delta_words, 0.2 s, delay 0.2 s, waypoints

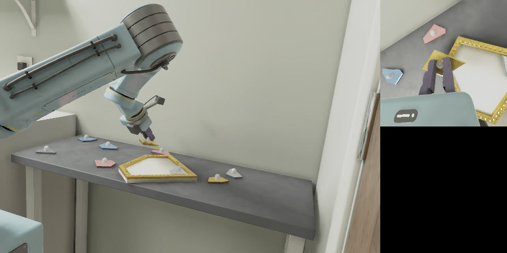R -108 245 966, 40 76 52, 79 0 -61, 14. Camera 329, 2 20 98, 100 -9 0

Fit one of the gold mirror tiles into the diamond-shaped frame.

R right 39 down 5 near 19 ccw 4 close 14
